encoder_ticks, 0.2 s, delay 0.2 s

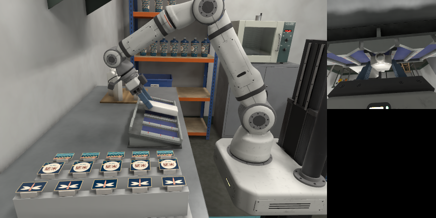R joints 14 25 98 -8 92 -11, 446 -129 94, -59 1 -81, -2 -100 0, 58. Torso joints 378. Base. Camera 427 712 383, -4 -94 -35, -100 4 2
2210,2330,3165,1960,3097,1923,58,378,0,0,2048

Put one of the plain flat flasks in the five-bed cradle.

2211,2337,3163,1960,3098,1925,48,378,0,0,2048
